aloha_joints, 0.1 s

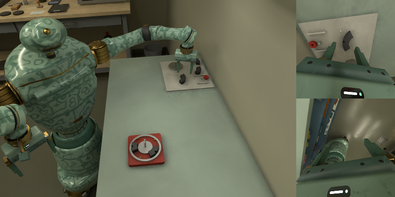R joints 129 62 -90 122 -115 127 -163, 433 -269 130, 0 0 -100, 0 -100 0, 110. L joints 112 85 -82 91 138 -130 -9, 458 550 77, 1 -1 -100, -88 -48 0, 58. Torso joints 180. Base. Camera 992 -273 748, -53 52 -67, 73 68 -4
[1.951, 1.484, -1.423, 1.582, 2.410, -2.273, -0.151, 0.53, 2.253, 1.087, -1.568, 2.137, -2.002, 2.208, -2.840, 1.00, 0.180, 0.000, 0.000, 0.000]

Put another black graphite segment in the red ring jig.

[1.930, 1.493, -1.428, 1.591, 2.382, -2.231, -0.170, 0.35, 2.253, 1.086, -1.568, 2.137, -2.001, 2.208, -2.839, 1.00, 0.180, 0.000, 0.000, 0.000]
